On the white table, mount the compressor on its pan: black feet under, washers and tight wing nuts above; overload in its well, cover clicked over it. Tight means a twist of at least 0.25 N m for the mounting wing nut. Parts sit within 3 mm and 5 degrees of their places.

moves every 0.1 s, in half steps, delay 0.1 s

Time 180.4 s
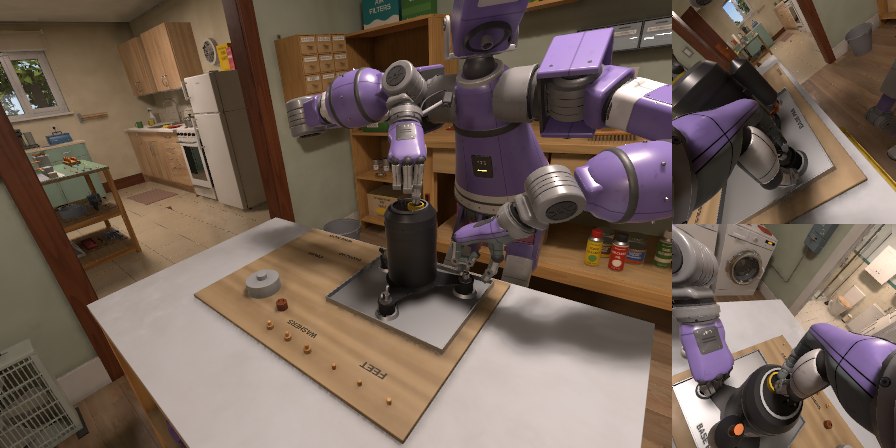C524 R530559397500600500478500402000t515539624i516556625m506544575r490540566e478524469 L557600391490599503573510433022t515479624i516428625m506457574r490460566e650544363

Rt501498501 L527502464
L505502453
R500522498 L479502455i500506499
Rt501497501 L457500470i499506499
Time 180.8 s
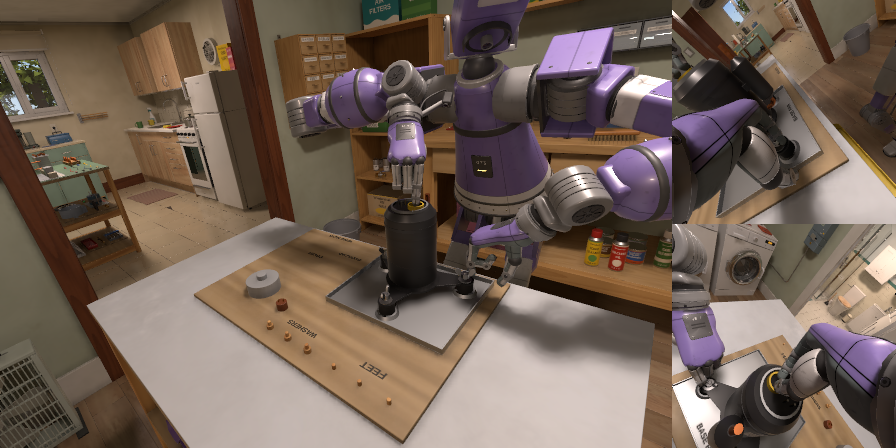C524 R530559397500600500478500402000t515539624i516556625m506544575r490540566e478524469 L562600386490599504573510433024t515479624i516424626m506457574r490460566e654542364

L448500494i498504499
Rt502497501 L456500519i498501500e462506488
L473502538i498496501
Rt503498501 L503502544t501500500i499494501
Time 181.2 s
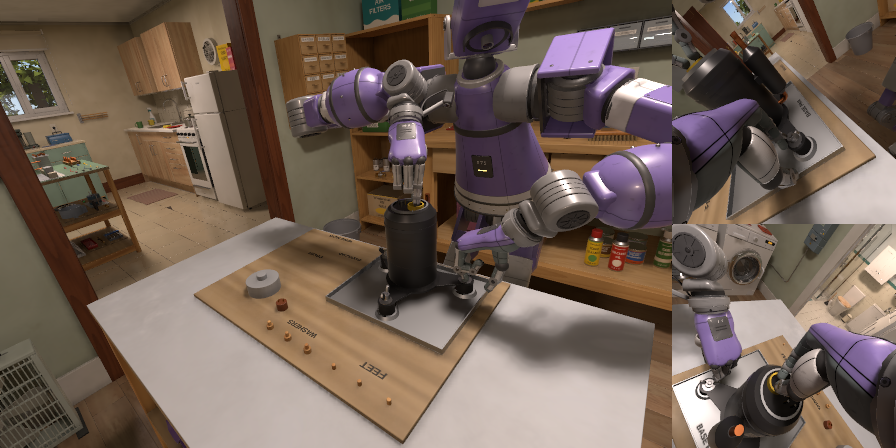C524 R530559397500600500478500402000t514538624i516556625m506544575r490540566e478524469 L554600385490599504573510433019t514479624i515434624m506457574r490460566e647544362

L528502540i499495501
L545502515i500496500
L547502489i500498500
L531502465
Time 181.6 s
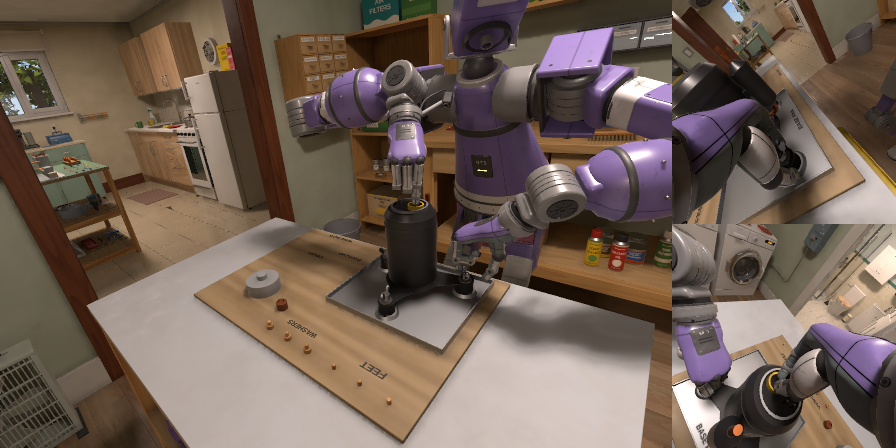C524 R530559397500600500478500402000t515538624i516556625m506544575r490540566e478524469 L558600392490599503573510433023t515479624i514425626m506457574r490460566e651543363

L511502452i501504500
Rt502497501 L483500452i501507499
L458500462i500508499
L448500488i500506499
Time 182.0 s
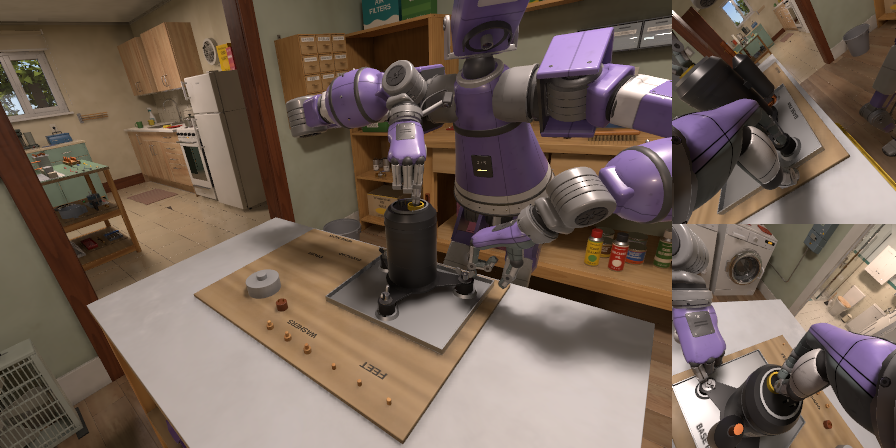C524 R530559397500600500478500402000t515539624i516556625m506544575r490540566e478524469 L561600385490599504573510432024t515479624i516424626m506457574r490460566e654542364

L451502513i499502500
Rt503497501 L471504537i498498500
L495502547i498494501e493498497
L522502541i499493501
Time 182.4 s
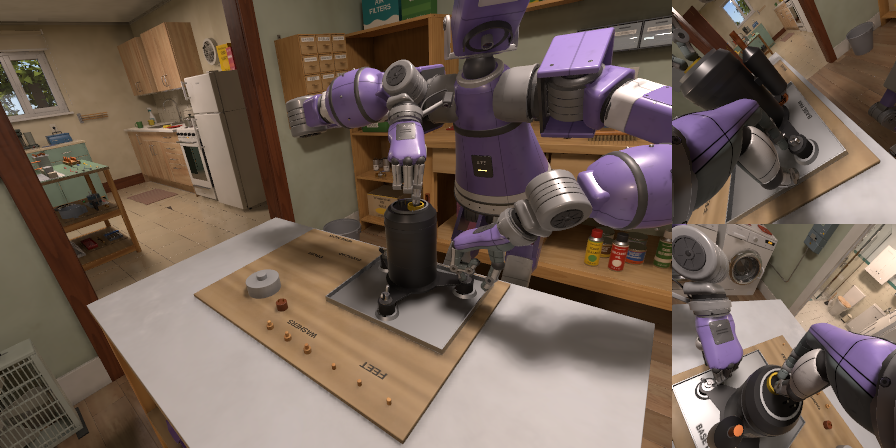C524 R530558397500600500478500402000t515538624i516556625m506544575r490540566e478524469 L553600386490599504573510433019t515479624i516434624m506457574r490460566e646545362

L542502522i500495501
L546502495i500497500
L538500470
L513500453i501504500
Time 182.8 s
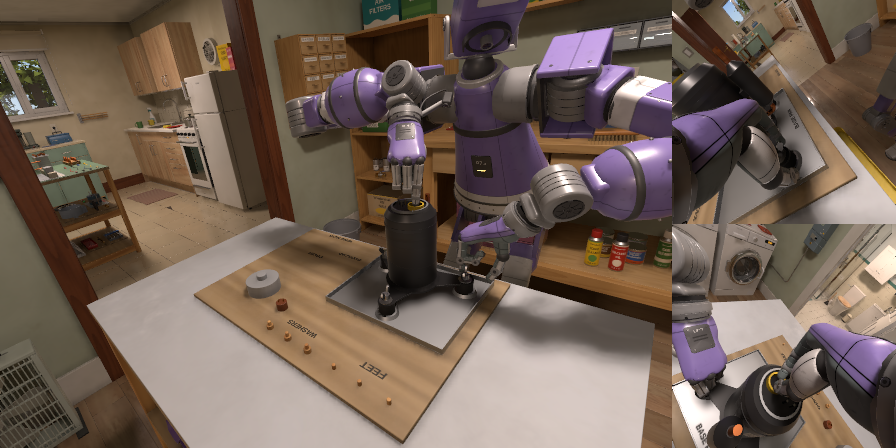C524 R530559397500600500478500402000t515538624i516556625m506544575r490540566e478524469 L560600391490599503573510433024t515479624i514423626m506457574r490460566e653542364

L489502451i501507500
L464500463i500508500
L449500482i499506499
L451500510i499503499
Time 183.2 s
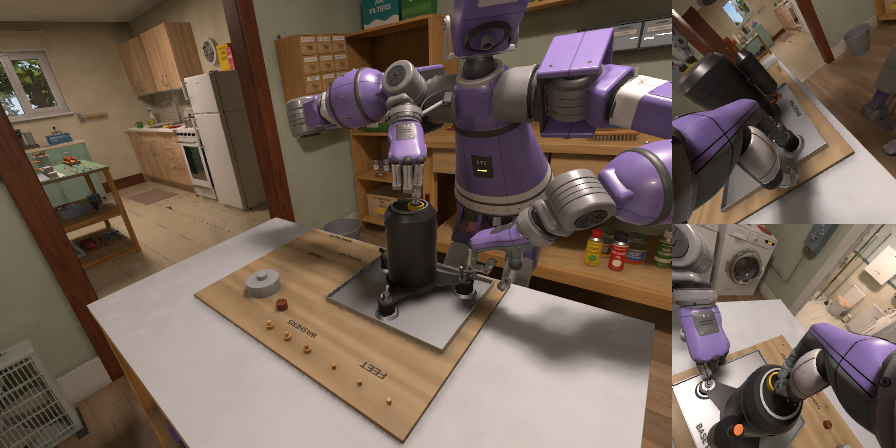C524 R530559397500600500478500402000t515538624i516556625m506544575r490540566e478524469 L560600383490599504573510432022t515479624i516428626m506457574r490460566e652543363

L464502532i499499500
L491504546i499496500
L515504544i499493501e512492502
L537504529i499493501
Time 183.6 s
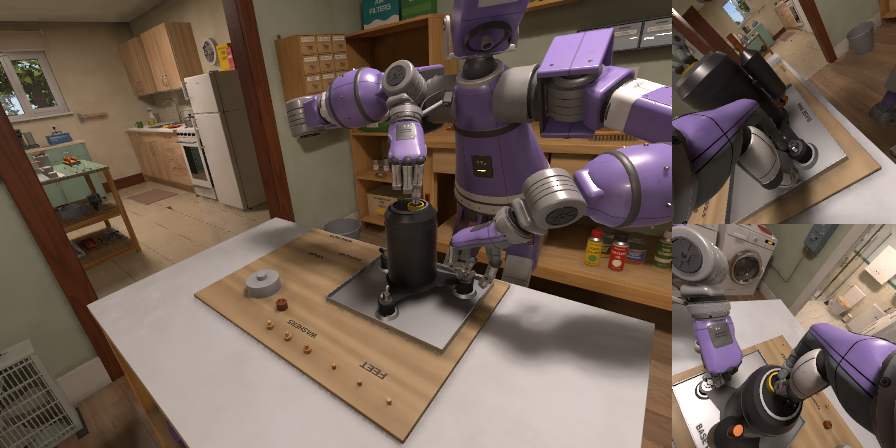C524 R530559397500600500478500402000t515537624i516556625m506544575r490540566e478524469 L553600388490599503573510433019t515479624i515433625m506457574r490460566e646545362

L547502503
L541502476
L522500456i501503500
L493500453i501506499
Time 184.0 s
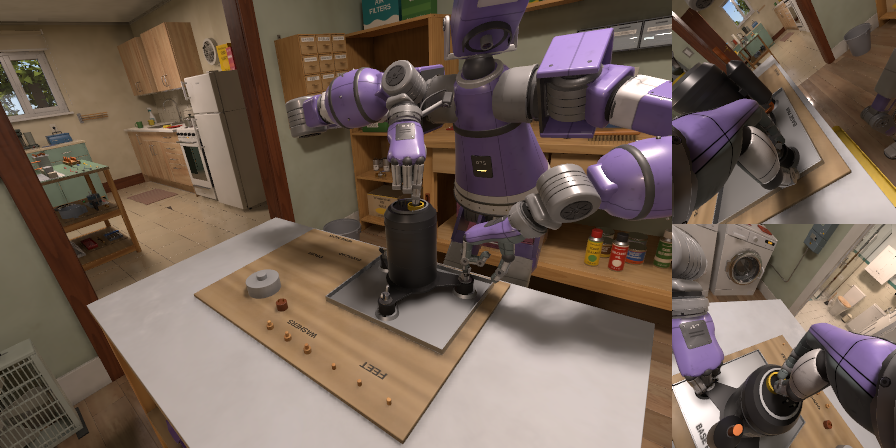C524 R530559397500600500478500402000t515538624i516556625m506544575r490540566e478524469 L561600390490599503573510433025t515479624i514422626m506457574r490460566e654542364

L469502458i501507499
L450502479i500507499
L446500502i499504500
L461500524i499500500
